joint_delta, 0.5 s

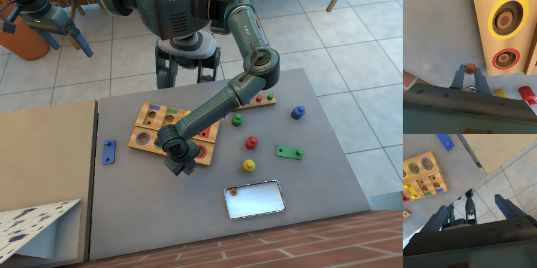R joints 137 49 -106 111 -55 98 -120, 364 -203 315, 0 0 -100, 0 -100 0, 110. L joints 98 30 -112 77 -94 78 -70, 573 227 65, 13 22 -97, -89 46 -1, 23. Torso joints 390. Base. Camera 694 323 728, -36 -13 -92, -28 96 -3

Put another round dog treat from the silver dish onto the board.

R501500500499501501500500 L510364514532531537654494 B500500500
